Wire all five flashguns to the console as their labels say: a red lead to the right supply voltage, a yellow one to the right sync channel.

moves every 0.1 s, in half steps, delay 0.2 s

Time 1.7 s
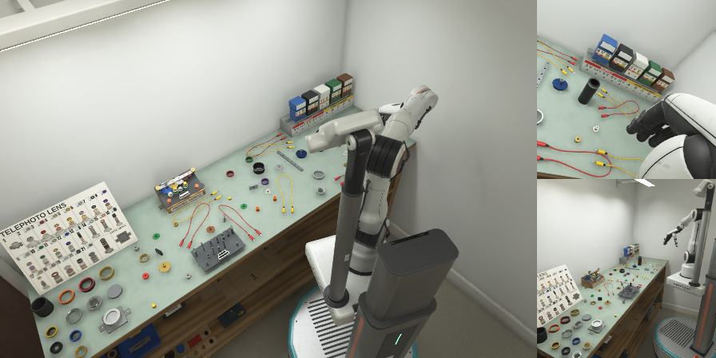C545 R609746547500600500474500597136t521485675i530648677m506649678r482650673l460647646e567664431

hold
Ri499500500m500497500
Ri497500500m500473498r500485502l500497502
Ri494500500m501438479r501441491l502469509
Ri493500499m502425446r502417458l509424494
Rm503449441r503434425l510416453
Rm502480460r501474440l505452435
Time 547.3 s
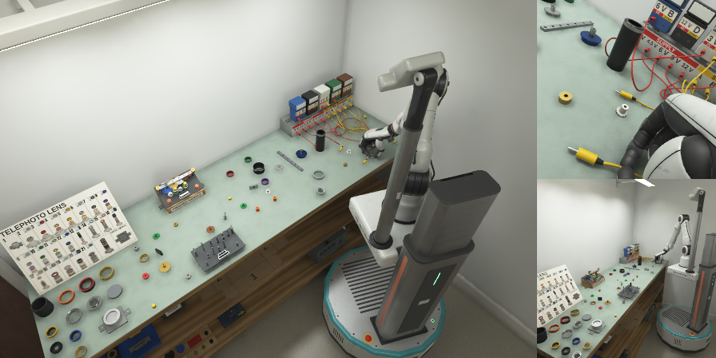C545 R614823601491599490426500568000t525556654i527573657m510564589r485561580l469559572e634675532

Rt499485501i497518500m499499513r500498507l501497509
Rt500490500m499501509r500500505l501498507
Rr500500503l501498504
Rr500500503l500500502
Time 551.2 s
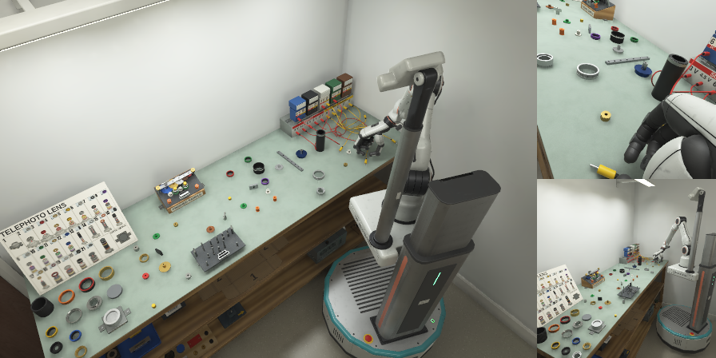C545 R610817594491595470404500529006t524546654i525586656m509562606r486557594l470555585e634680541

R495528477
R497522485
R500516493
R501510497
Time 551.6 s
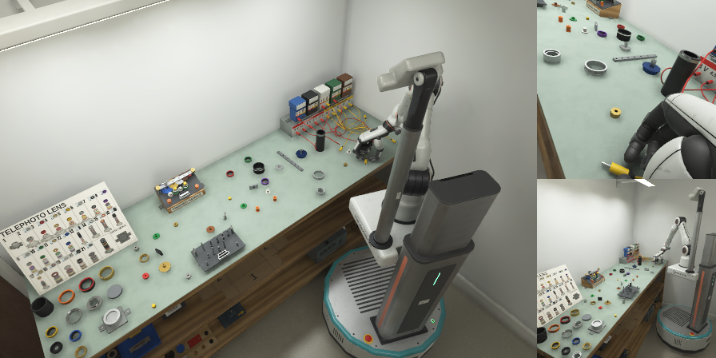C545 R608822590492595470404501527006t524546654i525587656m509562606r486557594l470555585e634682543

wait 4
Rt500502501i500498501
Rt500505501i500496501
Ri500495500
Rt499504500i500495500
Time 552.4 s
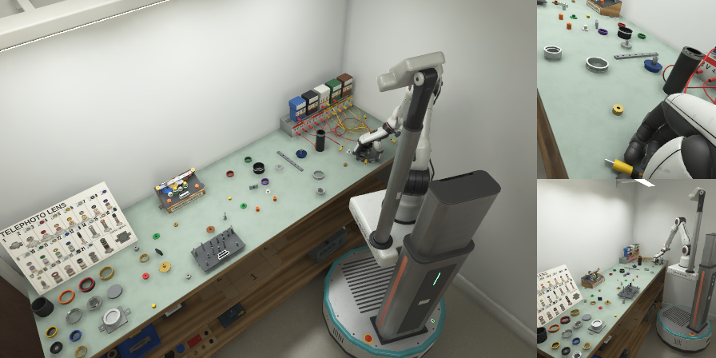C545 R608824590492595470404500527004t525548654i525585657m509562606r486557594l470555585e634682544

Rt499503500i500495500
Ri500499500
Rt500501498i500497498m500500499r500500499l500500499
Rt501505497i502493496m500500496r500500496l501500496
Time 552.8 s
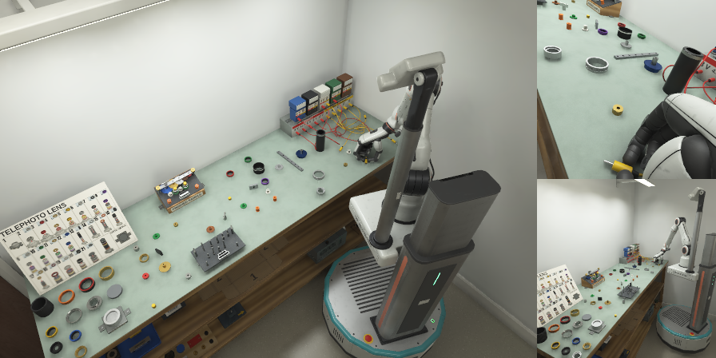C545 R608823590492595470404500527000t525552655i526581657m509562605r486557594l470555585e634682544

Rt501508495i502490494m500499495r500500496
Rt501507497i501493496m500500495r500500496l501501496
Rt500504499i500496499m500500495r500500496l501501496
R500498500t500503499i500497499m500500496r500500496
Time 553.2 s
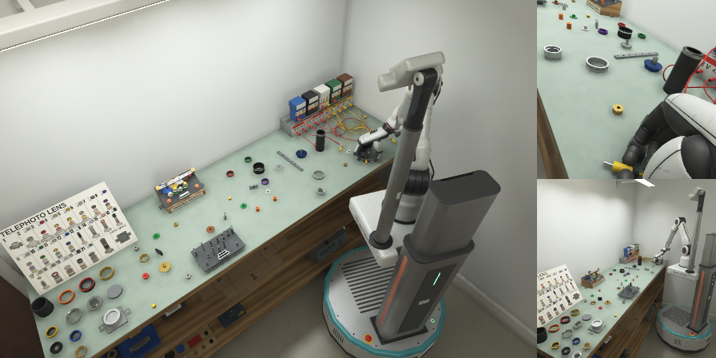C545 R609824590492595470404500527000t525553653i526579655m509561600r486557589l470556581e634682544

Rm500500496r500501496l500501497
R500496500m500500496r500501496l500501497
R500478500m500500496r499501496l500501497
R501458504i501496498m500501496r499501497l500501497
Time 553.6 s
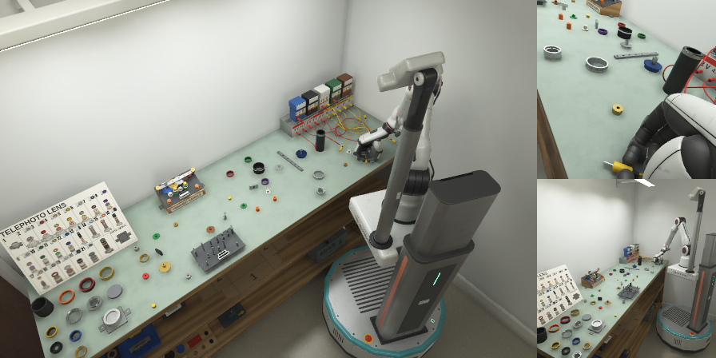C545 R608824590492595470404500527000t525553654i526579656m509561594r487557584l470557576e634682544

R502440521500506493500t501504499m500501497r499501497
R502430539497514485500i501495498m500502498r500502498l500501498
R504420557496524479500t501506498i501494498m500502498
R505416569492534474500t501507497i501493497r500502499
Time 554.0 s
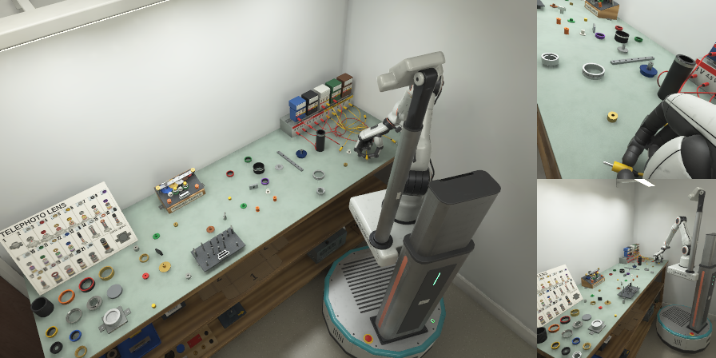C545 R609812595496595470406506532000t525553654i526579656m509563590r486558580l469559573e632677537

R507414572492544474500t501508497i501492496r499502499
R507420572492550477500t501509496i502491495
R507422572493554478500t501510496i502490495
R506426570496558479500
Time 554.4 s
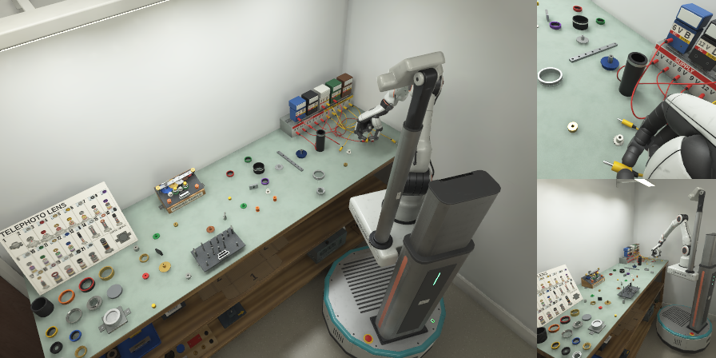C545 R611796609503594465420523555000t525553654i526579656m509564589r486560579l469559572e628673531

R503428567500562481500t501511495
R497430564502562484500i502490495
R486436562502562489500
R475440560504562492500
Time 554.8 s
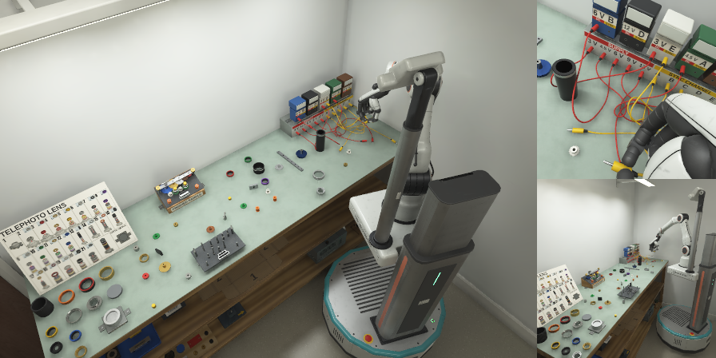C545 R612778626497592461461535585000t525553654i526579656m509564589r485561579l469559572e625672528

R459452551507558496500
R442460543508556497500
R427478531506552498500
R418492521506550501500
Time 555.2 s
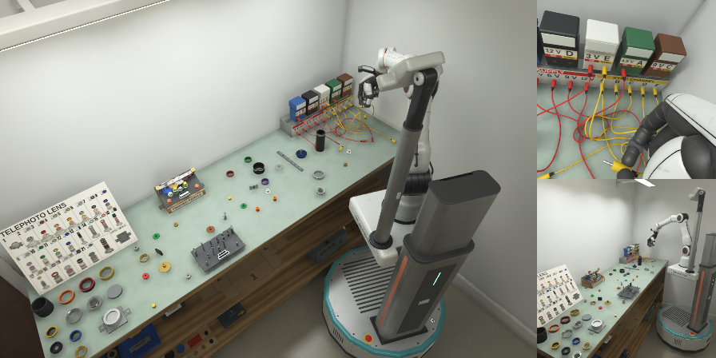C545 R602767639484593468505533594000t525553654i527579657m509564589r485561579l469559572e621671527

R414504511507550503500
R411510503508548504500
R410520497509546506500
R409530495507546507500
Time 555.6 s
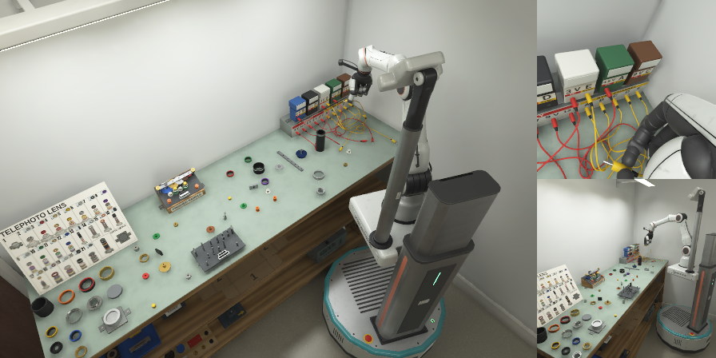C545 R583767643472594481539530587000t525553654i527579657m509564589r485561579l469559572e615672527

R408542491507544507500
R410552487507542507500
R415564479508538509500
R419574479507534507500
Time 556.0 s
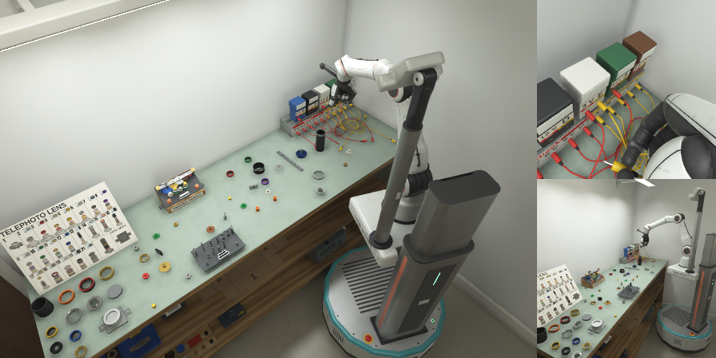C545 R564774643465593495562528574000t525553654i527579657m509564589r485561579l469559572e607674528

R435568485506528506500
R450558492505520504500
R468546502502510503500
R481536508
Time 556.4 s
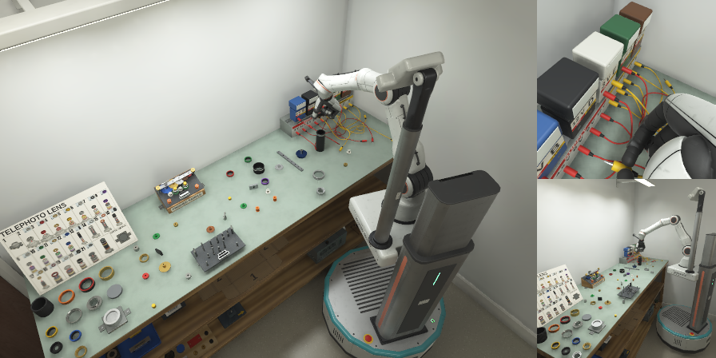C545 R546791641461592509577527558000t525553654i527579657m509564589r485561579l469559572e597679533

R494520506
hold
hold
R502496499t502507497i501493496
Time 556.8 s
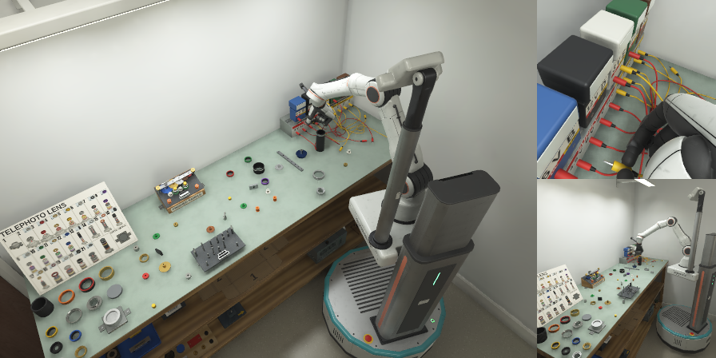C545 R544797642460591510578528557000t525553654i527579657m509564589r485561579l469559572e594681536

Rt501504499i500495498
Rt501504498
hold
hold
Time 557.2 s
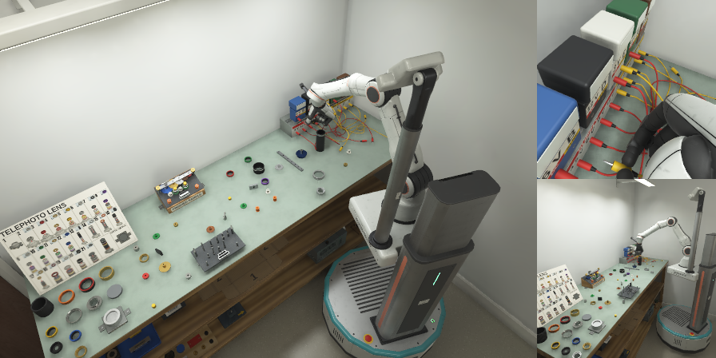C545 R543796642460591510578528557000t525553655i526579657m509564589r485561579l469559572e594681536

R489494519495508496500
R476494537487514492500
R474498534488510493500t501506498i501494497
R480498525t501507497i501493496
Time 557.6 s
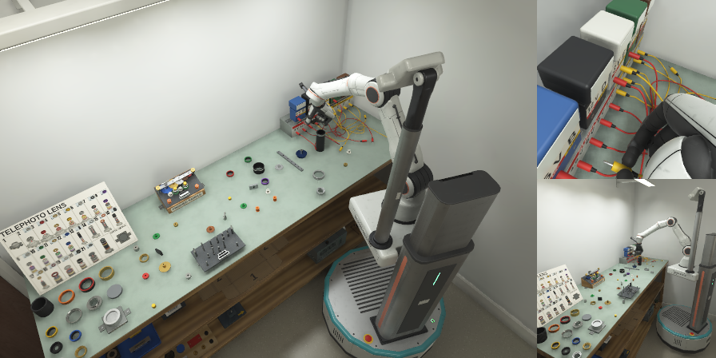C545 R542796645462592509580528553000t525553654i526579657m509564589r485561579l469559572e591686540

R488496518t502508497i502492496
R493498514t502509496i502491495
R495498511t501508497i501492496
R497496507t500504498i500495497r500501499
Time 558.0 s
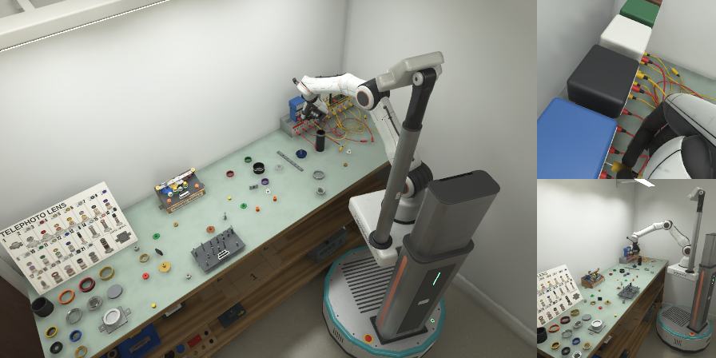C545 R538796650465593506583528549000t526553654i526579657m509564589r485561579l469559572e588691545

R498498504t501504498
R498498504
R498498504
R498498504t501506497
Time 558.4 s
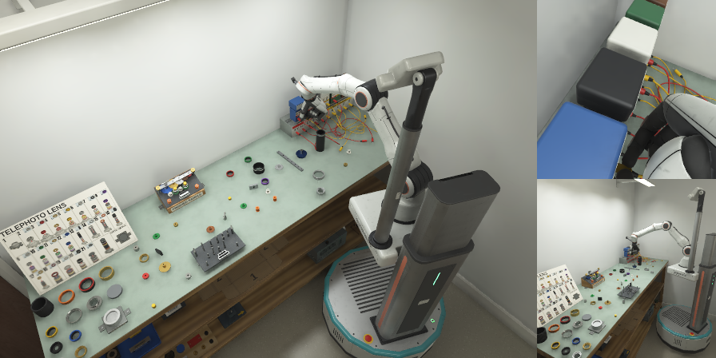C545 R537796652465593506582528549000t525553654i526578657m509564589r486561579l469559572e587693546

Rt501507497i501493497
R499496503t502508497i501492496
Rt503509496i502491495
Rt503510496i502490495
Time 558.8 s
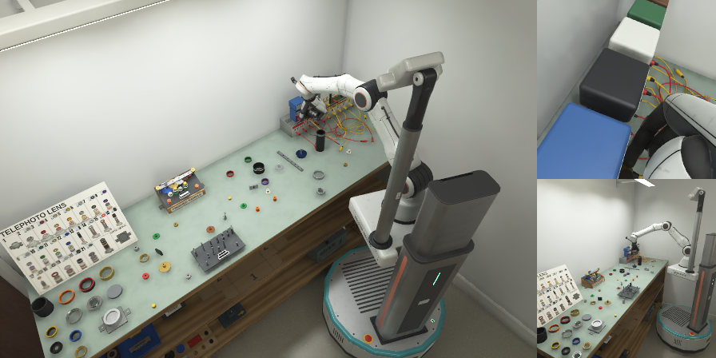C545 R536796653465593506582528549000t525553654i526578657m509564589r486561579l469559572e587693546

Rt502511495
Rt502511495
Rt503517491i503484490m500499501r500500501l500500501
R499496503t504521488i504480487
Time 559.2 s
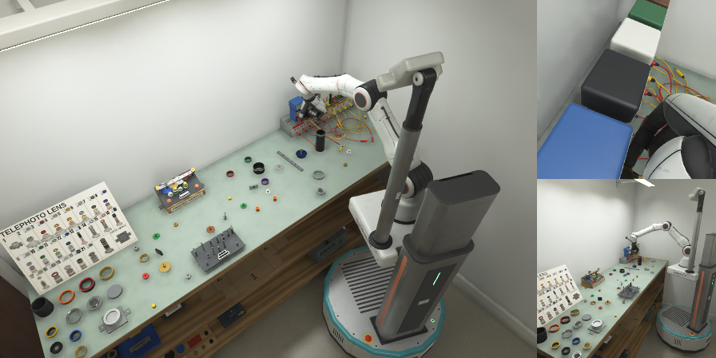C545 R536796653465593506582528549000t525553654i526578657m509564589r486561579l469559572e587693546

R498496504t504522488i503478486
R494494506m500501500r500500499l501500500
R496496508t505522488
R494496509
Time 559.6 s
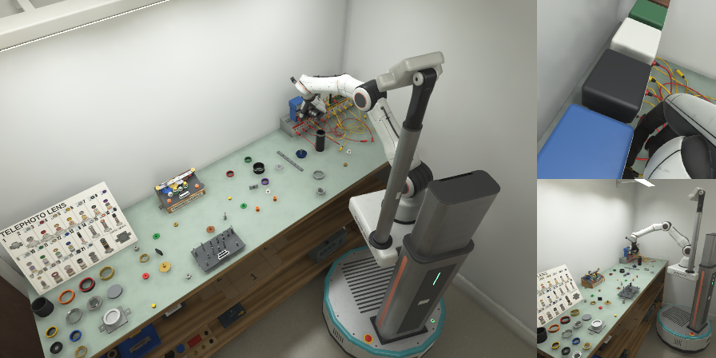C545 R535796653465593506582528549000t524554654i526578657m509564590r486561580l468559573e586694547

R493496512
R492496513
R490494511
R494494509
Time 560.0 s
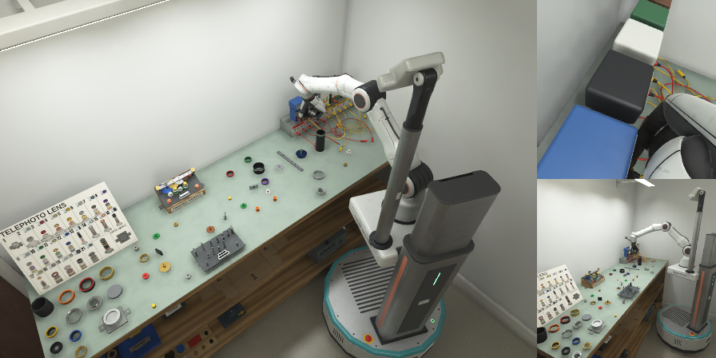C545 R535796655465593506582528549000t524554654i526578657m509564589r486561580l469559573e586695547

hold
Rt504522488
R493494507
hold
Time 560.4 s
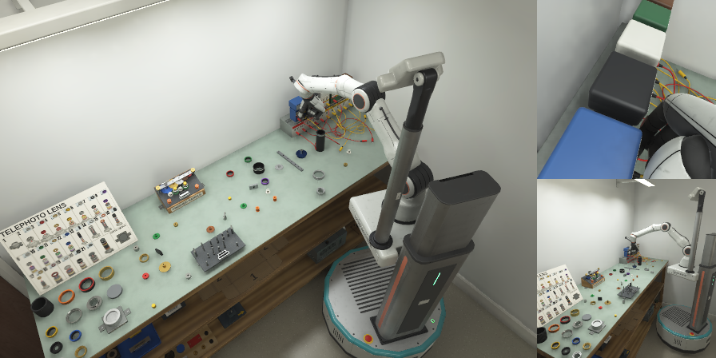C545 R534796655465593506583528549000t523554654i526579657m509564589r486561580l469559573e586695548

hold
R498496501
R502496496
R502496496
Rt503516491i503483490
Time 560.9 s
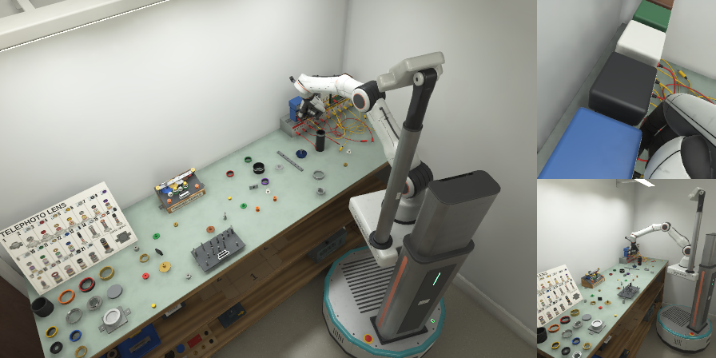C545 R535796655464593507582528549000t523554654i526579657m509564589r486561579l469559573e586695547

Rt501506497i501494497
R498494501t499499500i497500500
Rt499498500i493501499
R502494496t500497500i498502499
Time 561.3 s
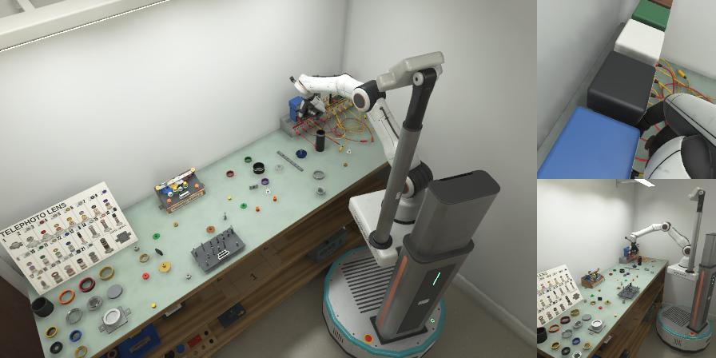C545 R534796655465593507582528549000t523554654i528579658m509564589r486561579l469559573e586695547

R512482490t500497500i499502499
R524466482500502500500t500499500
R539456472498516501500
R553460465497530502500t501498500i500503500m500498506r500497504l500500503
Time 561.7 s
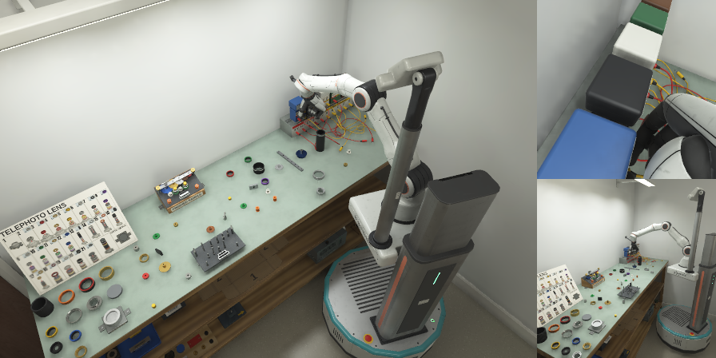C545 R538791652465593507583528548001t523551654i525582657m509564589r486561579l469559573e588692545

R571482463493546500500t501496500i499504500m500497510r500497509l500499505
R585508466487560499500t501496500m500498511r500500507l502496506
R586524470485566495500m500500508r500499504l501497506
R582528475488568493500m500500503r500500503l500500504
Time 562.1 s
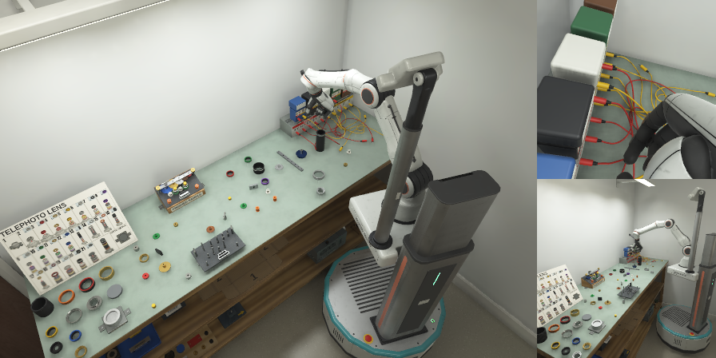C545 R551788646467593514594530518004t524548654i525586657m509561599r486558587l469557578e592686541

R577528476489568490500m499500503r500500503l500501504
R573528476489568490500r500500503l501500503
R569528478491568489500m500501502r500500503
R568528479493568486500i500500499r500499502
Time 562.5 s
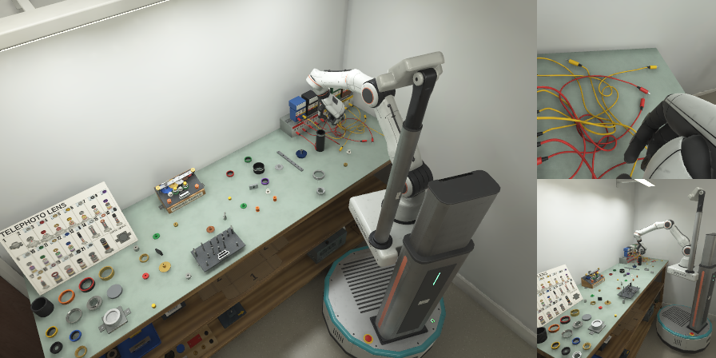C545 R568794641480596521591526467005t524547654i525587657m509561604r486558591l469556583e594690547

R566528480493568486500m500501501r500499502
R569530481493568486500
R569530481493566483500
R569530481492564481500
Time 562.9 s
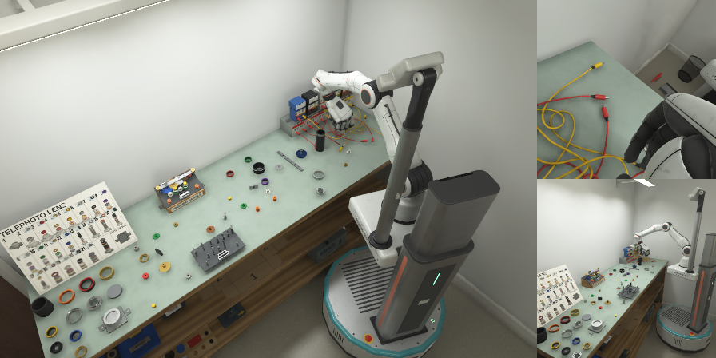C545 R584800636501598521565515425006t524547654i525587656m509562605r486557594l470556584e595698555

R570532483492564481500
R573534483492562481500
R567538485493554483500
R556538487493542486500
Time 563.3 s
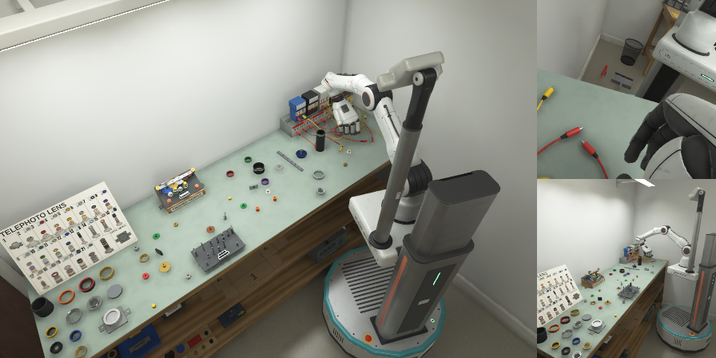C545 R600807632523597509523504403006t524547654i525587656m509562605r486557594l470556584e600708564

R537538490496524493500
R520536494
R507520496
hold
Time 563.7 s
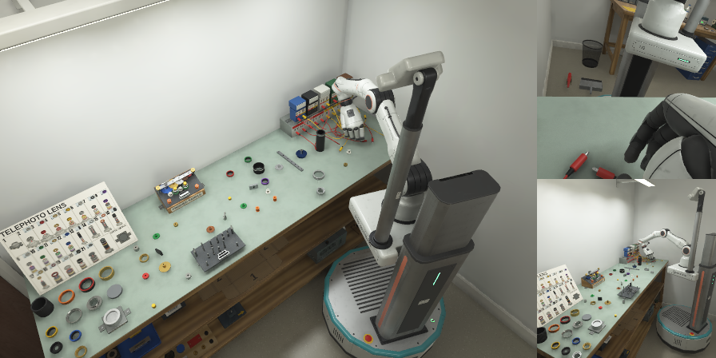C545 R609816630530595500502500400006t524547654i525587656m509562605r486557594l470556584e605716570

hold
hold
R511514498500498500500
R519530497
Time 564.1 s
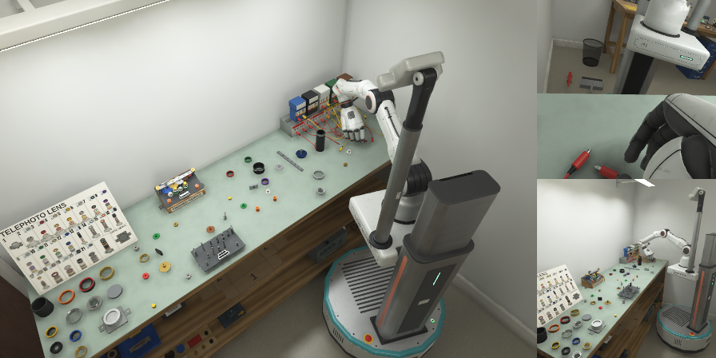C545 R609817629530595501503500400006t524547654i525587656m509562605r486557594l470556584e605716570

R518532498500498500500
R512522500
R506514498
R503508498
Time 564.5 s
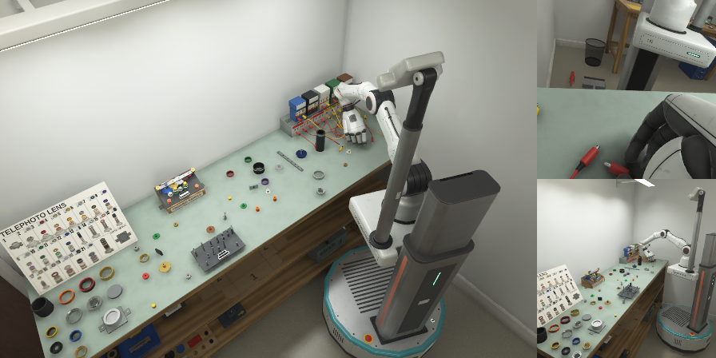C545 R612823629531595501504500400006t524547654i525587656m509562605r486557594l470556584e606718571

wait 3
Rt500502500i500498500m500500499r500500499l500500499
Rt501506498i501494498m500500496r500500496l500500496
R501500497t501509497i502491496m500500495
Rt501509497i502491496m500500495r500500496l501501496
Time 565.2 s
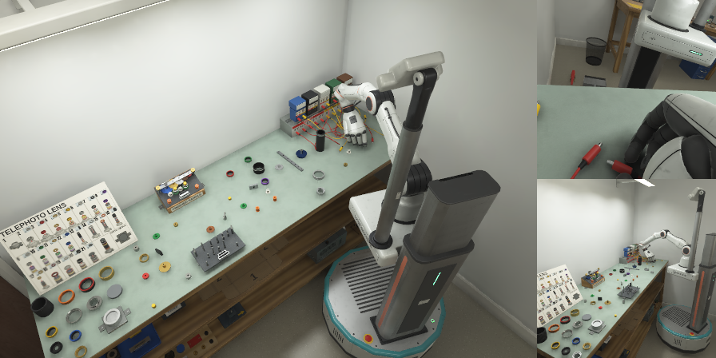C545 R612824629530595501504500400000t525551653i526583655m509562602r486557591l470556581e606718571

Rt500505499i500495499m500500496r500500496l501501497
Rt500501500i500499500m500500496r500500496l501501497
Rt500501500i500499500m500500496r500501496l500501497
Rt500502500i500498500m500500496r499501496l500501497
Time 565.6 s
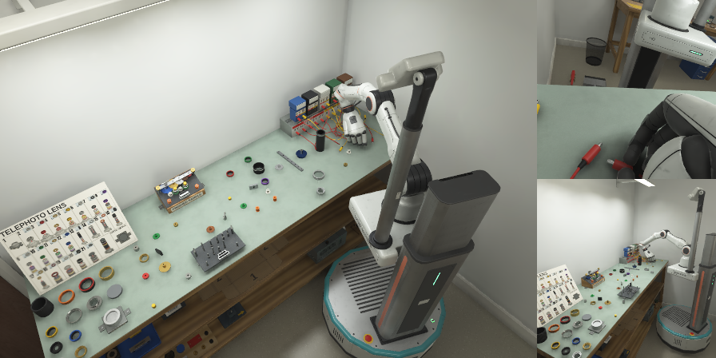C545 R612824629530595501504500400000t525554653i526580654m509562597r486557587l470557578e606718571

Rm500500496r499501496l500501497
R502488499i500497500m500501496r500501497l500501497
R502470499t500503499m500501497r500502497
R500450500503492501500i501496499m500502498
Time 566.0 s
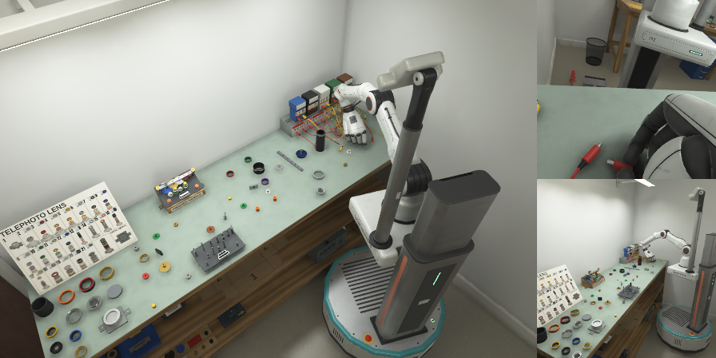C545 R612823629530595501504500400000t525553653i526580655m509562591r486558582l469559574e606718571

R497436499505480504500t501504499r499502499l500501499
R491424501508466509500i501496498r499502499
R488418503509452511500t501506498i501495498
R480420506511442510500t501507497i501494497
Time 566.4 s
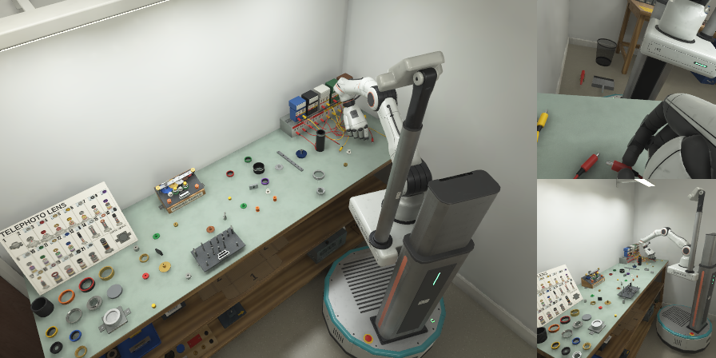C545 R611810630526596510519505402000t525554654i526580656m509564589r486560580l469560572e605706564

R468432506511438510500t501508496i501493496
R459444507510438508500t501509496i501492496
R454452511507438507500i501491495
R452460510506438506500
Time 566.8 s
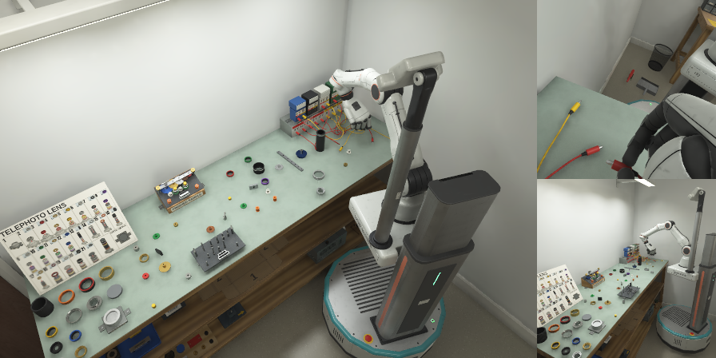C545 R604795633510596526560515421000t525554654i526580656m509564589r485561580l469560572e603689549

R449466510508436504500t501510495i502490495
R447470511507438503500
R444472513506438501500
R443478516506438501500
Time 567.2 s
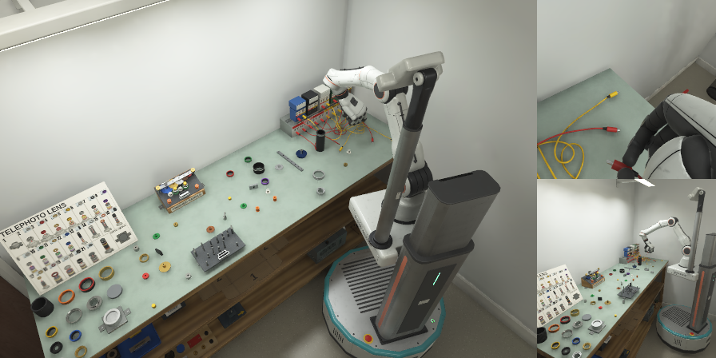C545 R590787637490595531591521465000t525554654i526580656m509564589r485561580l469560572e602680538

R442484517507438500500
R434490520506436498500
R431500522505438497500
R428512526505440497500
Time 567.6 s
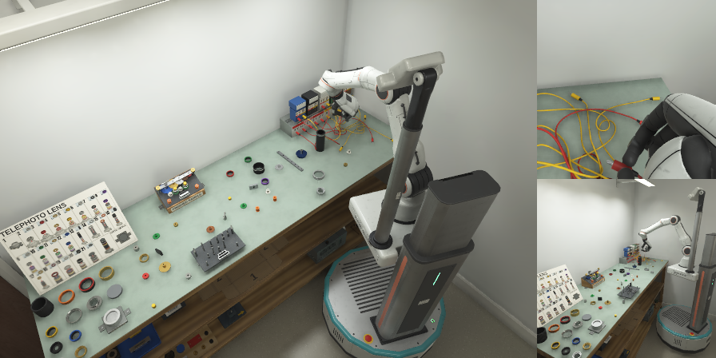C545 R575784641478594526597520513000t525554654i526580656m509564589r485561580l469560572e601677532

R428524528506442494500
R433532529504448495500
R444536527502460496500
R460534524503474498500
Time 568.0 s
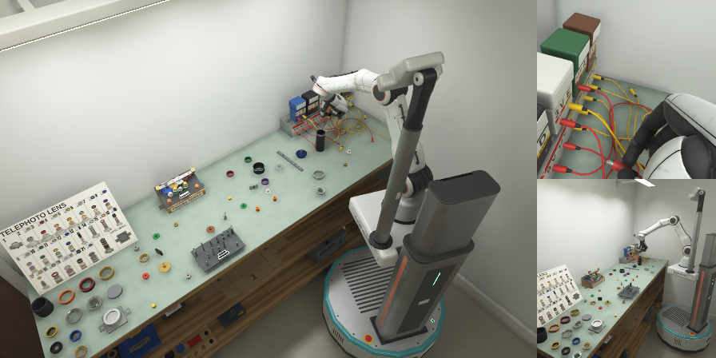C545 R561789646473595518586515548000t525554654i526580656m509564589r485561580l469560572e598679534

R476532518
R489524512
Rt501509496i501492496
R503500501t501505498i501495498m500500499r500501499
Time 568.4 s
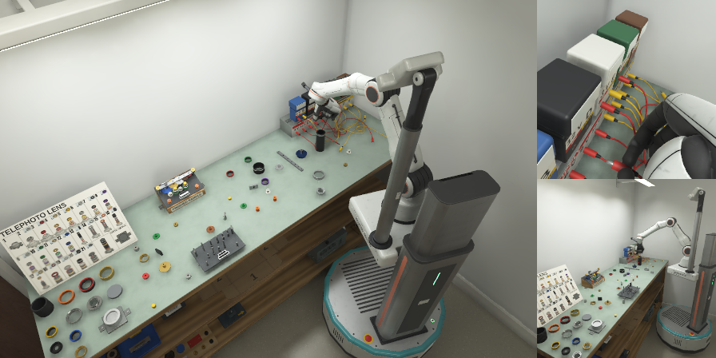C545 R554797651473595515580513558000t525554654i526580656m509564589r485561580l469560572e594684539

Rt501504498i501496498
hold
hold
hold
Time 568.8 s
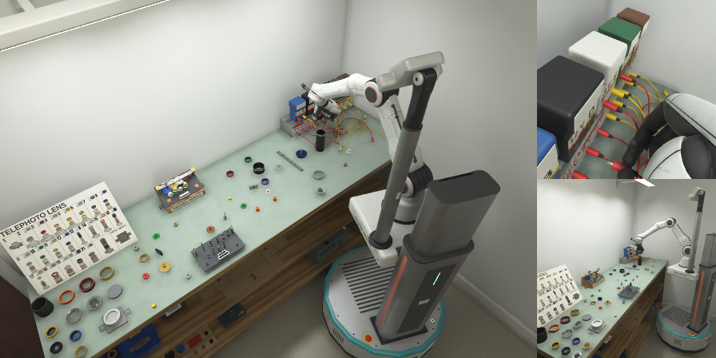C545 R554797651473595516580513558000t525554654i526580656m509564588r486561579l469560572e594684539

R504496499
hold
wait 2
R487494516497506499500
R472492530496512498500
